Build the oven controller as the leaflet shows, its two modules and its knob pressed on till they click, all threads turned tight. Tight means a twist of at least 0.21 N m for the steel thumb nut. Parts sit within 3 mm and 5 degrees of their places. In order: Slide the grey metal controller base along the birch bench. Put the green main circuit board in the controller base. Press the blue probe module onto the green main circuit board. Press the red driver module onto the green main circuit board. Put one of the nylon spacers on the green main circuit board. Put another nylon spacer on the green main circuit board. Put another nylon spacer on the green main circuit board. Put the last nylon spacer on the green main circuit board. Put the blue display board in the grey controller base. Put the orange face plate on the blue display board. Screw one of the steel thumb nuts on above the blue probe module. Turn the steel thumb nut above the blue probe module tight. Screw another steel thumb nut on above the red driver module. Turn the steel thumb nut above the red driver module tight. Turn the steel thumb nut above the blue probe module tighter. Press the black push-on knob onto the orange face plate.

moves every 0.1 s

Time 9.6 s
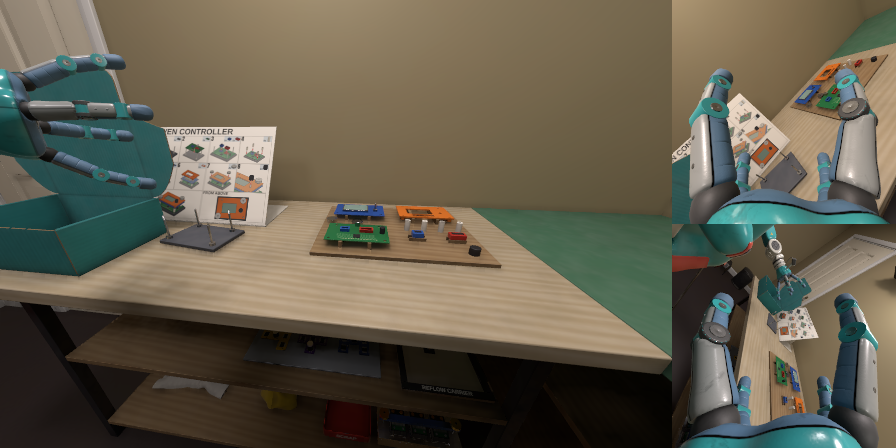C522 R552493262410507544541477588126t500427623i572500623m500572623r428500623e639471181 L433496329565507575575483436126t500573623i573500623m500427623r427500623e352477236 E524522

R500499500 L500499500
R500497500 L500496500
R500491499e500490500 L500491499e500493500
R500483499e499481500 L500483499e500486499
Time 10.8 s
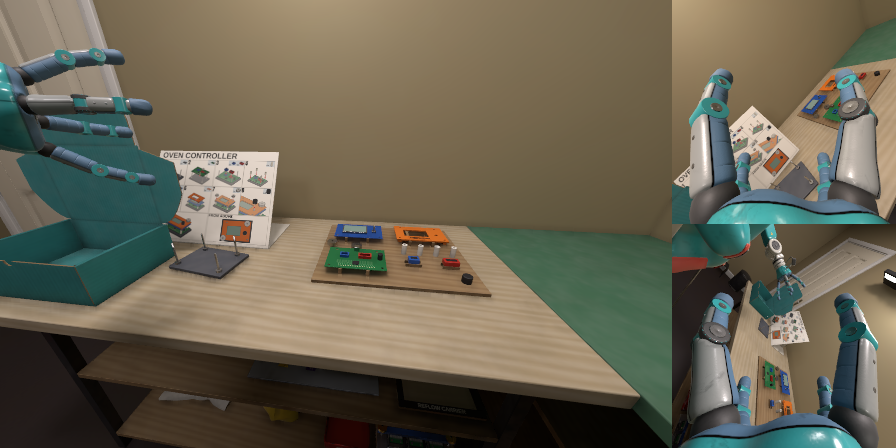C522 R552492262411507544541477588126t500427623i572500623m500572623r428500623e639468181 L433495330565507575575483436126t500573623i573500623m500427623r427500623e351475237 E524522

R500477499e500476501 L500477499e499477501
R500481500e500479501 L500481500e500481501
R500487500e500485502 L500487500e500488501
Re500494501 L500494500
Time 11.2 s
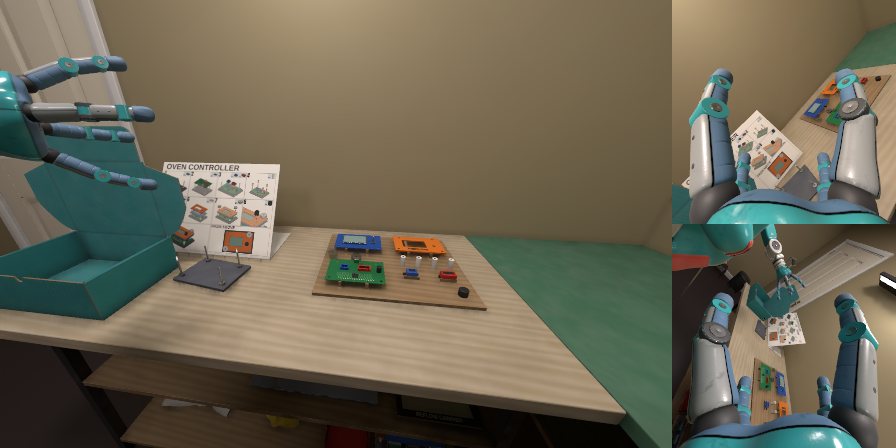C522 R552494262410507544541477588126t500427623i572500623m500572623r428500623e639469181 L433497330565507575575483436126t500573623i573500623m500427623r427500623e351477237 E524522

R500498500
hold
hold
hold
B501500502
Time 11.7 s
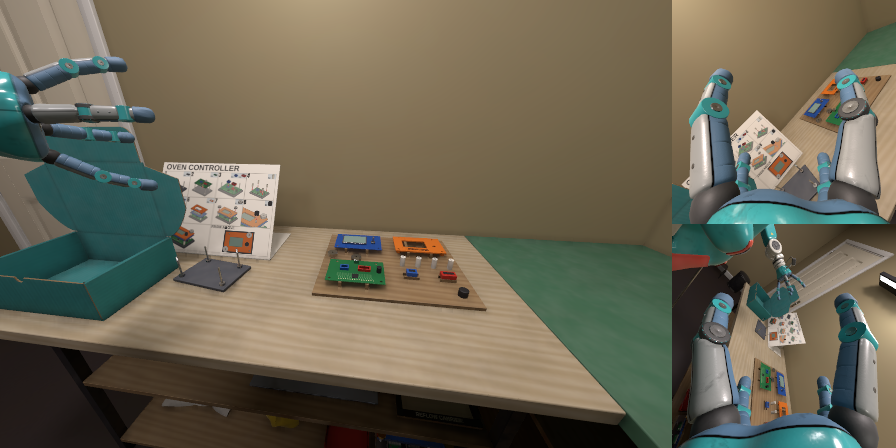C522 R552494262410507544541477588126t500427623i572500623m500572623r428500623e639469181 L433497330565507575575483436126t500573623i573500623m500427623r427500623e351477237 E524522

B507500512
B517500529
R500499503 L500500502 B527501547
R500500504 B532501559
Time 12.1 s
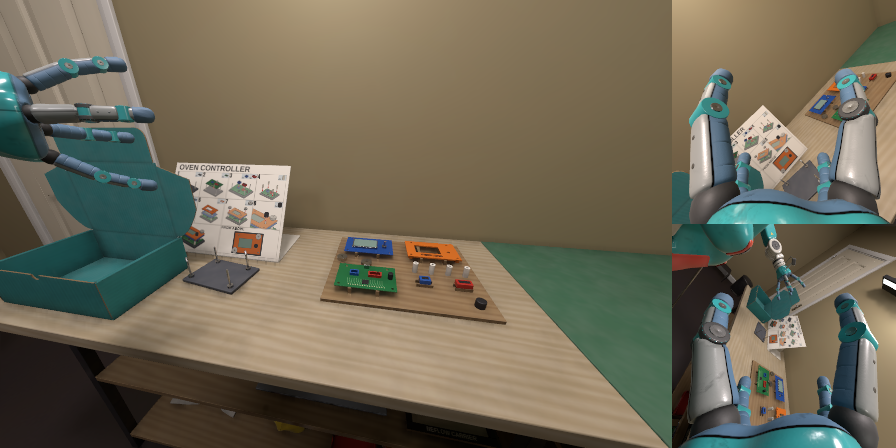C522 R552494262411507544541477588126t500427623i572500623m500572623r428500623e639469181 L433497330565507575575483436126t500573623i573500623m500427623r427500623e351477237 E524522

B534501565
R500499499 B532502558
B525503543
B515503524
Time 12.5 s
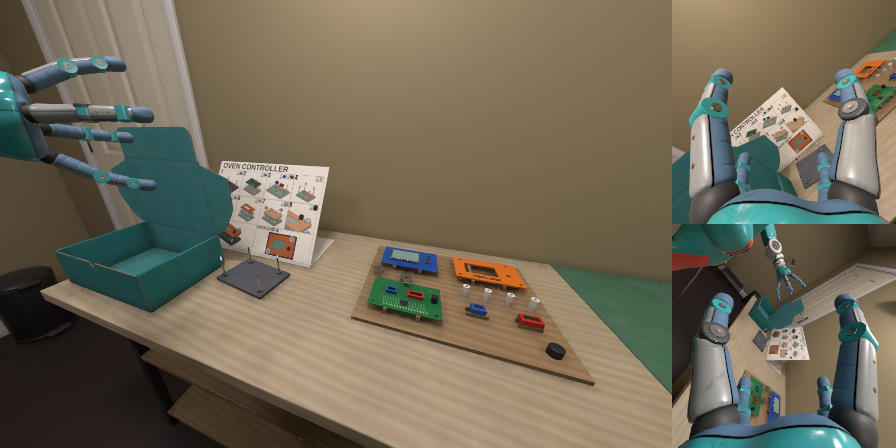C523 R552494262410507544541477588126t500427623i572500623m500572623r428500623e640469185 L433497329565507575575483436126t500573623i573500623m500427623r427500623e351477235 E524522

B506504506
R499497495 L499497497 B501505505
B501505516
B502505530
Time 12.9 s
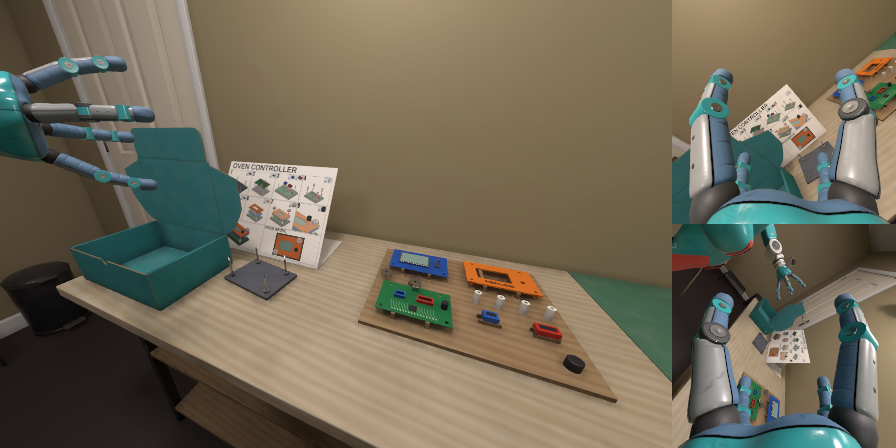C522 R552494262411507544541477588126t500427623i572500623m500572623r428500623e639469181 L433497330565507575575483436126t500573623i573500623m500427623r427500623e351477238 E524522

R500500502 L500500501 B503505540
B503505549
B503506557
L499499500 B504507562
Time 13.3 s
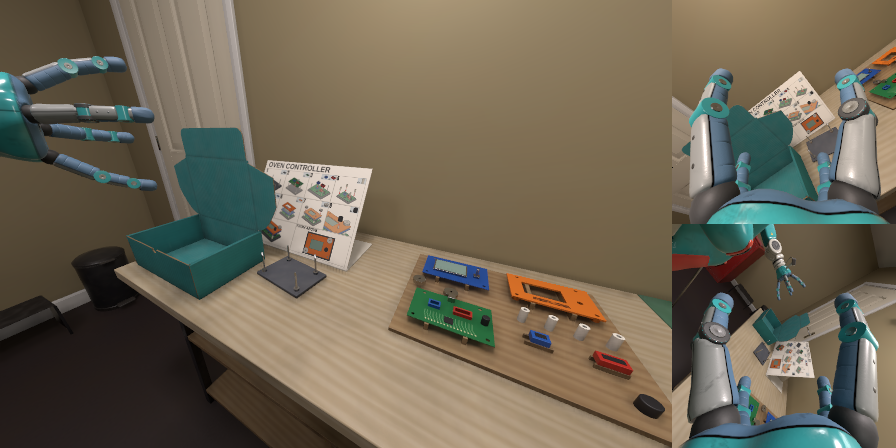C522 R552494262410507544541477588126t500427623i572500623m500572623r428500623e639469181 L433497330565507575575483436126t500573623i573500623m500427623r427500623e351477237 E524522

B504508569
B505509572
R500499500 B505510574
B506511576
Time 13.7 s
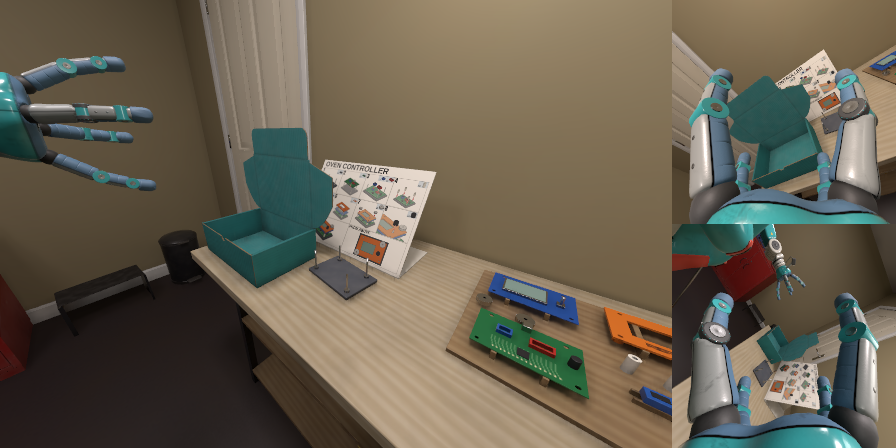C522 R552494262410507544541477588126t500427623i572500623m500572623r428500623e639469182 L433497330565507576575483436126t500573623i573500623m500427623r427500623e351478237 E524522

B506512577
B507513576
B507515572
B507515570
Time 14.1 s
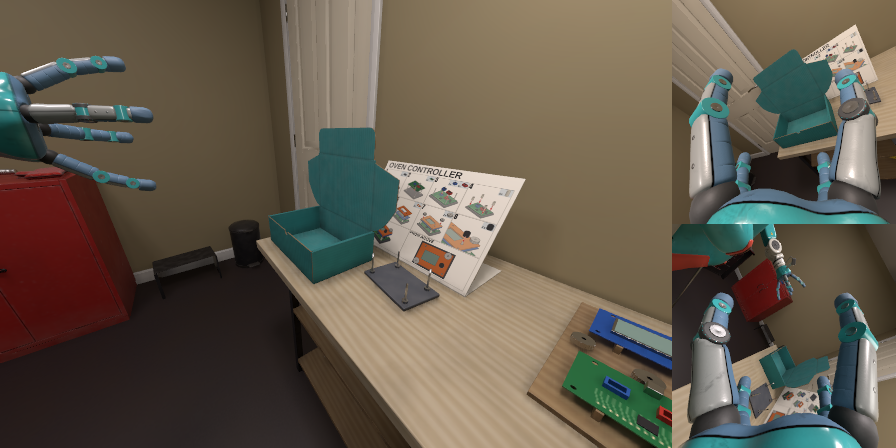C522 R552494262410507544541477588126t500427623i572500623m500572623r428500623e639469182 L433497330565507575575483436126t500573623i573500623m500427623r427500623e351478237 E524522

B508516566
B508517559
B507518549
B505519541
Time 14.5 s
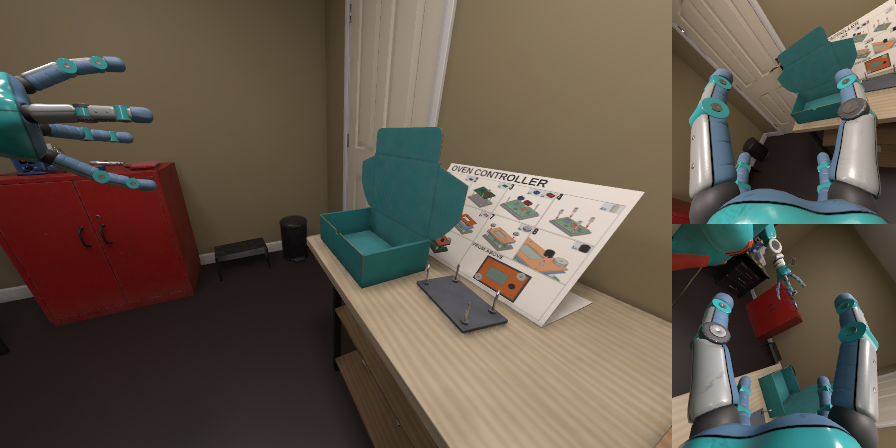C523 R552494262410507544541477588126t500427623i572500623m500572623r428500623e639469181 L433497330565507575575483436126t500573623i573500623m500427623r427500623e351478236 E524522

B504520534
B503521529
L500499501 B503521520
B502521511
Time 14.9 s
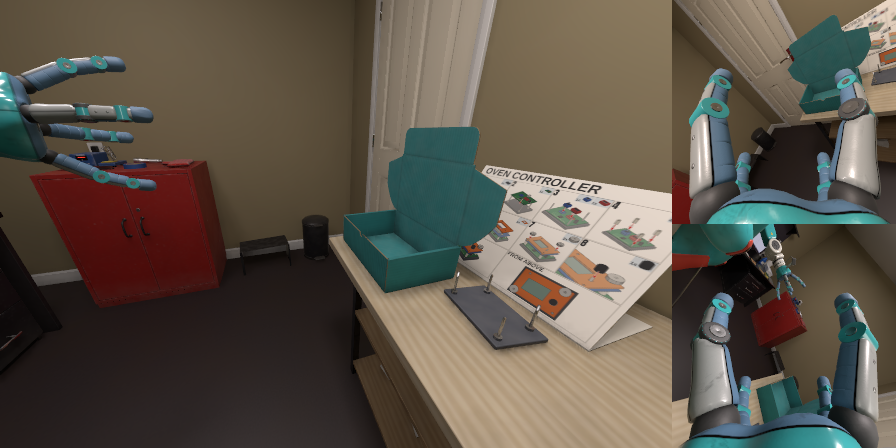C522 R552494262410507544541477588126t500427623i572500623m500572623r428500623e639469181 L433497330565507575575483436126t500573623i573500623m500427623r427500623e351478237 E524522

hold
R500498499
hold
L501499500
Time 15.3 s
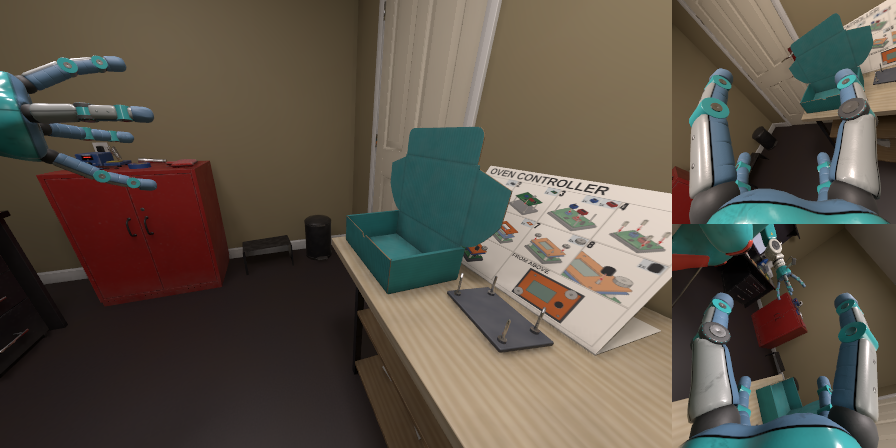C522 R552494262410507544541477588126t500427623i572500623m500572623r428500623e639469181 L433497330565507575575483436126t500573623i573500623m500427623r427500623e351477237 E524522

hold
L500499500
hold
hold
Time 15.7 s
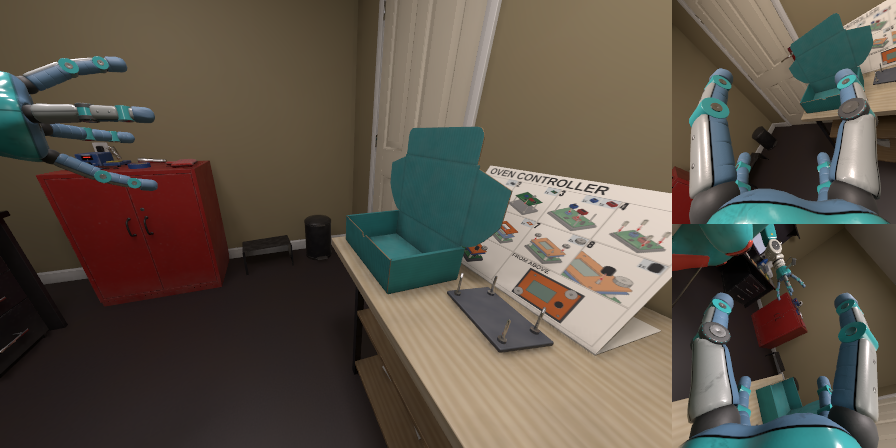C522 R552494262410507544541477588126t500427623i572500623m500572623r428500623e639469181 L433497330565507575575483436126t500573623i573500623m500427623r427500623e351477237 E524522

hold
B500500500 E498500
E483503
E457507
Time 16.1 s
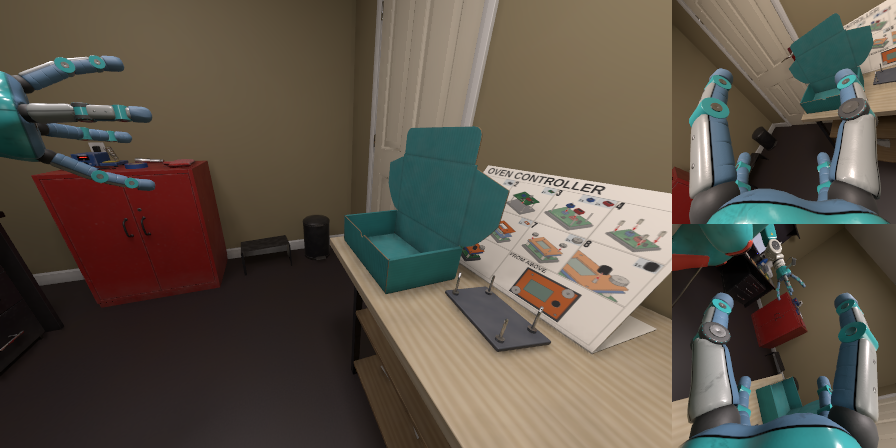C523 R551494263410507543540477589126t500427623i572500623m500572623r428500623e639469183 L432497329564507577576483438126t500573623i573500623m500427623r427500623e351477235 E523523

E425513
E394519
E369523
E351526
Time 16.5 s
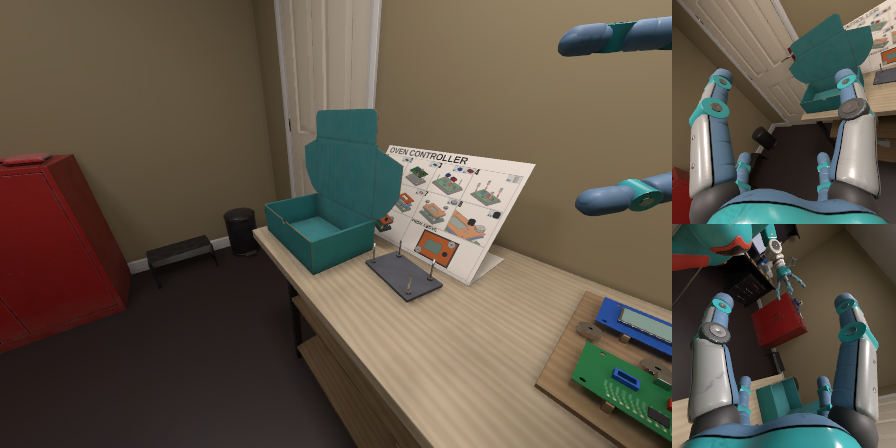C527 R534492280400507505503477597126t500427623i572500623m500572623r428500623e645467241 L398495295530507595594483472126t500573623i573500623m500427623r427500623e359476177 E500527

L500499499 E344527
E347526
E361524
E384520
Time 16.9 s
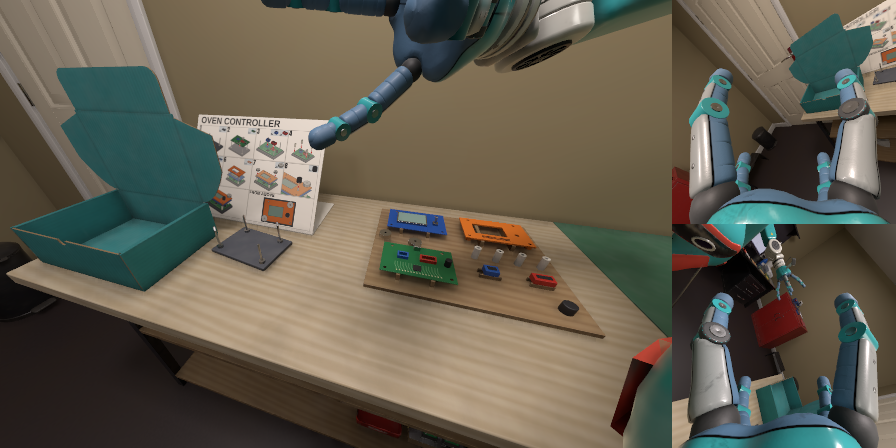C532 R499490291414507449449477583126t500427623i572500623m500572623r428500623e614465319 L378493228472507596594483529126t500573623i573500623m500427623r427500623e411474108 E467532

E415515
E450509
hold
hold
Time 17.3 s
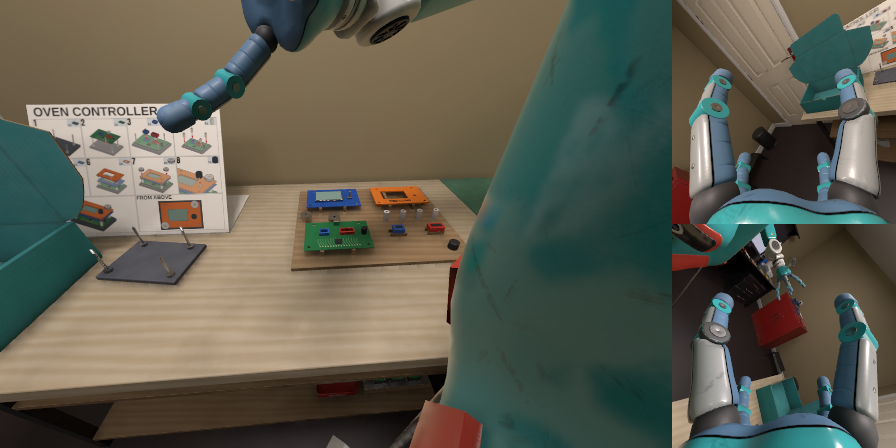C536 R477488287438507422423477559126t500427623i572500623m500572623r428500623e574464355 L386492185440507580578483560126t500573623i573500623m500427623r427500623e460472085 E446536

hold
hold
hold
hold
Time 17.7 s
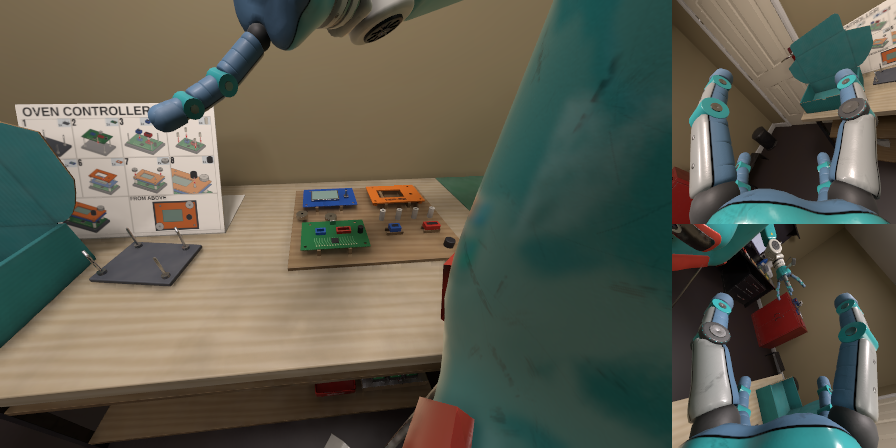C536 R476488287439507421422477558126t500427623i572500623m500572623r428500623e573464355 L387492184439507579577483561126t500573623i573500623m500427623r427500623e461472085 E445536

R499507509505503501500t500504500i496500500m500496500r504500500
R498516518511506503500t500512500i488500500m500488500r512500500
R498520522513508504500t500512500
R499521524514508504500t500510499i490500499m500490499r510500499
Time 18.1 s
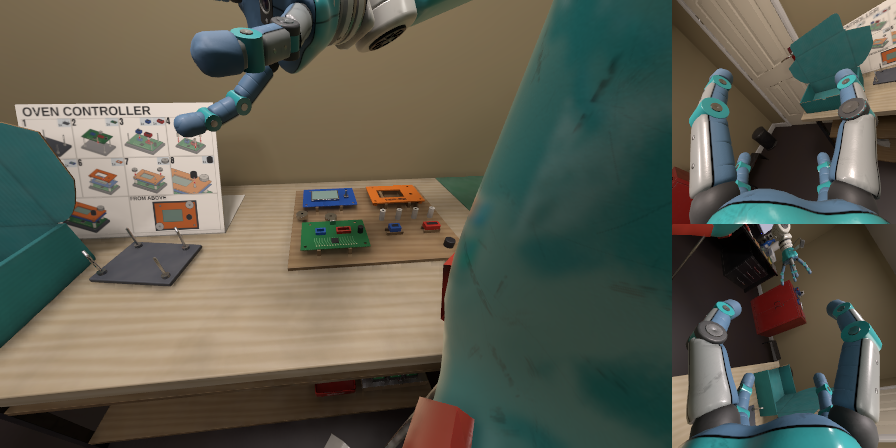C536 R475494293433514427427467560111t500438624i562500624m500562624r438500624e576463354 L387492184439507579577483561126t500573623i573500623m500427623r427500623e461472085 E445536

R501527531519509503500t500506499i490500499m500490499r510500499
R504533539524510503500t500505500i489500500m500489500r511500500
R509538544529510503500t500505500i488500500m500488500r512500500
R513540546532510502500t500506500i488500500m500488500r512500500
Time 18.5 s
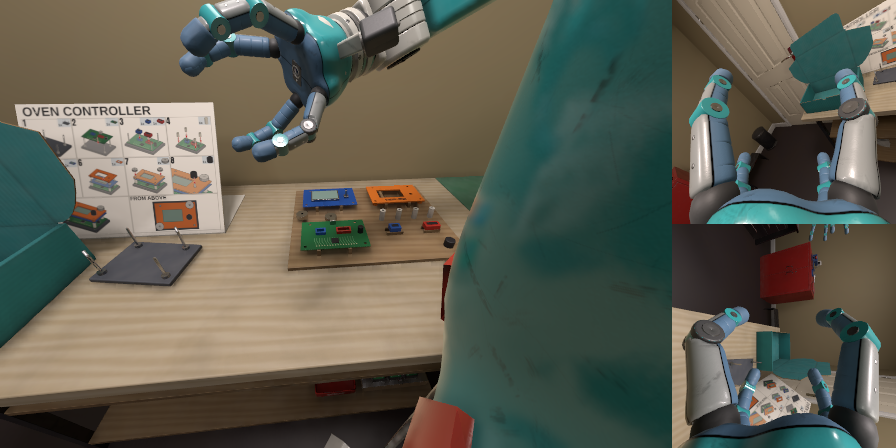C536 R477509310423533446438443554092t500445623i550500623m500550623r450500623e582459351 L387492184439507579577483561126t500573623i573500623m500427623r427500623e461472085 E445536

R518539546533508501500t500507500i488500500m500488500r512500500
R522537545534505499500t500508500i488500500m500488500r512500500
R522531537530502498500t500509500i488500500m500488500r512500500
R520524529525501498500t500509500i488500500m500488500r512500500
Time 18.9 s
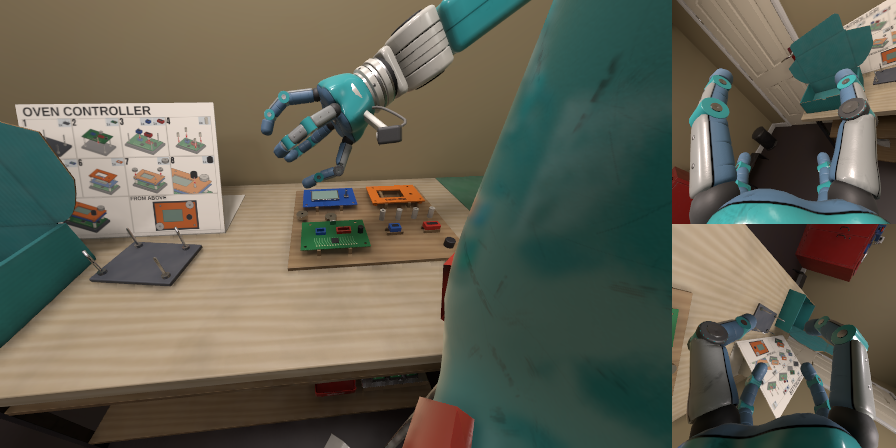C536 R485526329420553473441424526068t500455623i536500623m500536623r464500623e587455348 L387492184439507579577483561126t500573623i573500623m500427623r427500623e461472085 E445536

R519520525524500497500t500512500i488500500m500488500r512500500 L500499500
R520521526528498497500t500512500i495500500m500495500r505500500
R519521526533495497500t500512500i495500500m500495500r505500500
R506516516532493500500t500507500i498500500m500498500r502500500e505515500
